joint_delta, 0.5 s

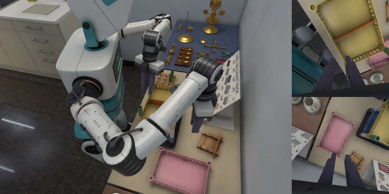R joints 112 53 -88 96 -74 108 -135, 450 -290 382, 0 0 -100, 0 100 0, 24. L joints 92 14 -73 118 104 -93 -19, 267 -30 308, -12 -18 -98, 82 -57 1, 29. Torso joints 380. Base. Camera 315 -692 969, -6 68 -73, 100 3 -5

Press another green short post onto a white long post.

R500500500501500500501500 L438746493595465507460500 B500500500
